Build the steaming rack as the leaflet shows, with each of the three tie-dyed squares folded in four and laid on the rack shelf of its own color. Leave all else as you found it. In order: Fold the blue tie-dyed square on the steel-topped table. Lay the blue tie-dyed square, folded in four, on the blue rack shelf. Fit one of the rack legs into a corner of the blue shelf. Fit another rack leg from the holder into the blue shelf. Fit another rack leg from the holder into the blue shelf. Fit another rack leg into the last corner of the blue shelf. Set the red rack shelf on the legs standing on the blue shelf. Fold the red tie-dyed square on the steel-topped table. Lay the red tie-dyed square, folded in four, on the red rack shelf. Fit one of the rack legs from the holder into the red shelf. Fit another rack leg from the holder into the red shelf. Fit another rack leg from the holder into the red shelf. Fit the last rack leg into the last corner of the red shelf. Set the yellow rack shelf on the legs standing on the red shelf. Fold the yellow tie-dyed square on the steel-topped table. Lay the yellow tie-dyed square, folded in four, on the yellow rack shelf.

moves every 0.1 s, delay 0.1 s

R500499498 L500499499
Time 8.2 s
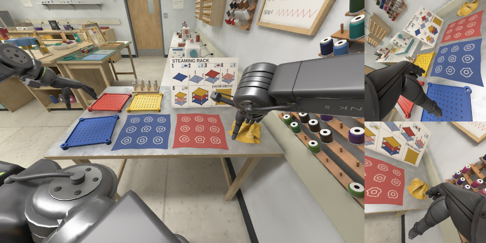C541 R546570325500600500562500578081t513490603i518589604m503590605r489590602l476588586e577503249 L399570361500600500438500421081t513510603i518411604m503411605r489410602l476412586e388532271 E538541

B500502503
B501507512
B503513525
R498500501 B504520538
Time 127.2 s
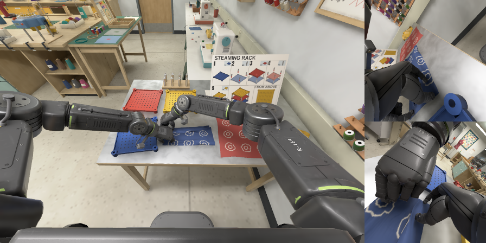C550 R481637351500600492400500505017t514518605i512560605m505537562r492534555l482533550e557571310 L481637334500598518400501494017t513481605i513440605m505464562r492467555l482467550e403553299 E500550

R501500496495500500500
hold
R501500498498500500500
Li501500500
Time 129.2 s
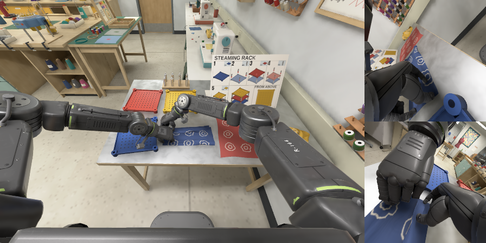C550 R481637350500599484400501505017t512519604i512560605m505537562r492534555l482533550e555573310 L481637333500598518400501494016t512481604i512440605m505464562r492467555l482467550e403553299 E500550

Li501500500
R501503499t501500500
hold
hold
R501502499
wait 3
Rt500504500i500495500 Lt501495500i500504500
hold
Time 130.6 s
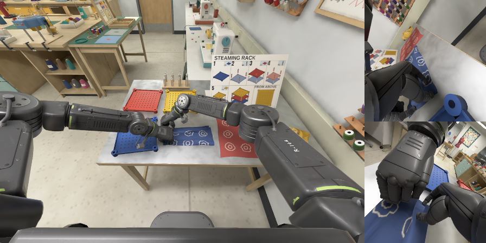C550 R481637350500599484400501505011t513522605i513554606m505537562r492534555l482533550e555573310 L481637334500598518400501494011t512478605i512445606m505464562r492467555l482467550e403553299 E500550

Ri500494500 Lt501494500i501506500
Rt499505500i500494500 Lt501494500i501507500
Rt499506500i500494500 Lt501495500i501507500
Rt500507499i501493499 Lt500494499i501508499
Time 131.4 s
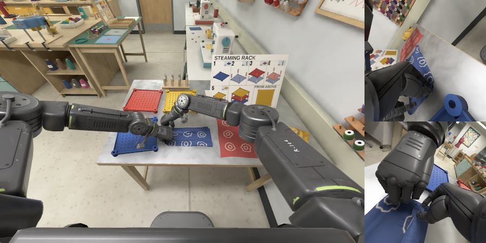C550 R481637350500599484400501505005t513523605i514545606m505537562r492534555l482533550e555573310 L481637334500598518400501494000t512469605i514454606m505464562r492467555l482467550e403553299 E500550

Rt500516496i501488495m500500497r500500498l501500498 Lt501491497i502510497m500500499r500500499l500500499
R501502499i502489496 L500502499t502486495i503515495m500500497r500500497l501500498
Rm500500497r500500498l501500498 Lt502485495
Rt500511497m500500497r500500498l500500498 Lm500500497l501500498
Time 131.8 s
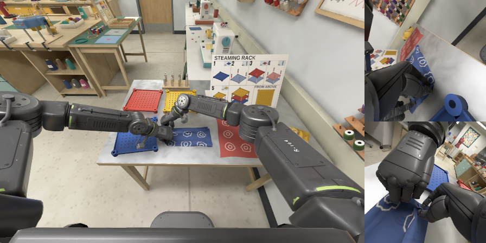C550 R481637350500599484400501505000t514528604i514543605m505537560r492534553l483533548e555573310 L481637334500598518400501494000t512468605i518457606m505464560r492467554l482467549e403553299 E500550

Rr500500498l500500498 L500503498m500500497r500500498l501500498
Rm500500497r500500498l500500498 Lr500500498
R501503499t500511497i501489496r500500498l500500498 Lm500500497r500500498l500500498
Rm500500498r500500498 Lr500500498l500500498
R501502499m500500498r500500498l500501498 Lm500500498r500500498
Rt500512496i501489495r500501498 Lm500500498r500500498l500500498
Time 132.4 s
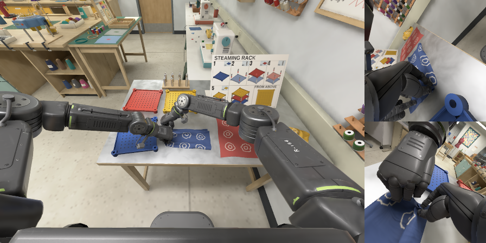C550 R481637350500599484400501505000t514528605i515542605m505537555r492534550l482533545e555573310 L481637334500598518400501494000t511468605i520459605m505463556r492467550l482467545e403553299 E500550

Rt500513496m500501498 Lr500499498l500499498
Rl500501499 Lm500499498
Rr499501499
Lr500499499l500499499
Rl500501500
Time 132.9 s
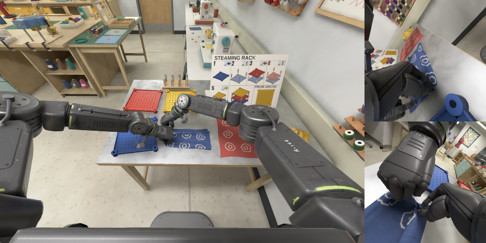C550 R481637350500599484400501505000t514529604i515543605m505538553r491536547l482535543e555573310 L481637334500598518400501494000t511468605i520459605m505462553r492465547l482466543e403553299 E500550

hold
Lr499499499l500499500
hold
Lr499499500
Lr500499500
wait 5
L500501497
R501500499 L500500497
R501498499 L500498498
R501496499 L501496498
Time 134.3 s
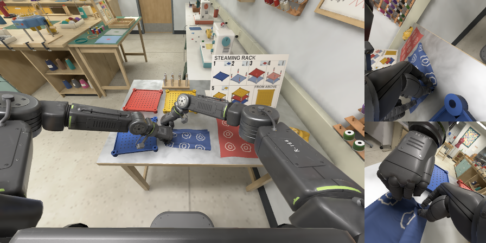C550 R481637350500599484400501505000t514529604i515543605m505538553r491536547l482535543e556572309 L481637333500598518400501494000t510467605i520460605m505462553r492464547l482465543e403553298 E500550

R502493499 L501493498
R502491499501500500500 L501491497500501500500
R502490499 L501491498
R501490500 L501491498
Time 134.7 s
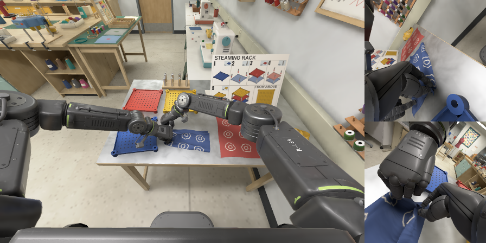C550 R481635350500599484400501505000t514530604i515543605m505538553r491536547l482535543e557572309 L481635333500598517400501495000t509466604i520460605m505462553r492464547l482465543e402552298 E500550

R501491499 L502491498
R501491499 L502491498
R501491499 L502491498500500501500i496509496
R501492499 L501492498
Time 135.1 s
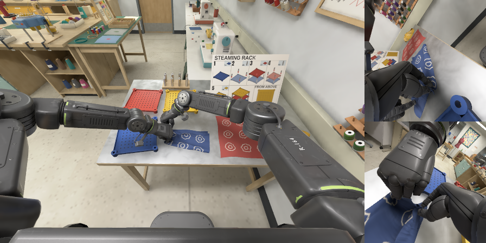C550 R481632350500599484400501505000t514530604i515543605m505538553r491536547l482535543e558570310 L482632333500598517400501495000t509465604i520460605m505462553r492464547l482465543e402551297 E500550

R501493499 L501494498
L501496499i498511495
R501497499
hold
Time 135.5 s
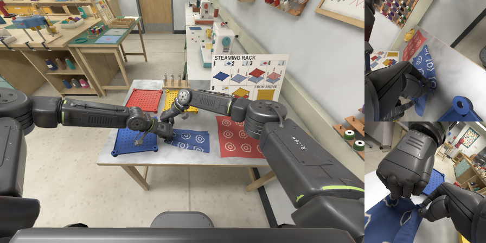C550 R482630350500599484400501505000t514530604i515543605m505538553r491536547l482535543e559569310 L482630333499598517400500495000t505465604i515458605m505462553r492464547l482465543e401549297 E500550

hold
hold
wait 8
R501500499 L501500498
R500501499501501500500 L501501498499500500500
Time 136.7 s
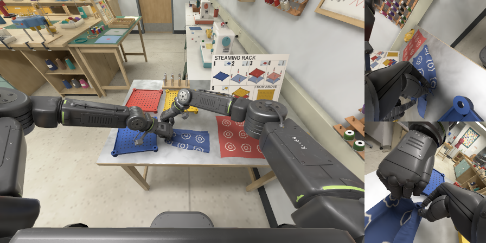C550 R482630350500599484400501505000t514530604i515543605m505538553r491536547l482535543e559569310 L482630333499598517400500495000t505465604i515458605m505462553r492464547l482465543e401549297 E500550

R500503500501501499500 L500503497
R500505500 L500504497499500500500
R499506501502500498500 L500506497499500500500
R499506501 L500506497498500500500
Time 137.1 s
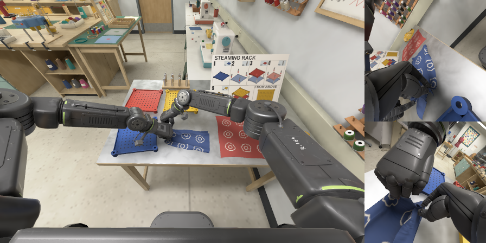C550 R481632350501599485400502506000t514530604i515543605m505538553r491536547l482535543e558569310 L481631333500599516400500495000t505465604i515458605m505462553r492464547l482465543e401550297 E500550

R499506501502500498500 L501506496
R500506501 L501505496
R500504500502500499500 L501504497499500500500
R500503500 L500503497
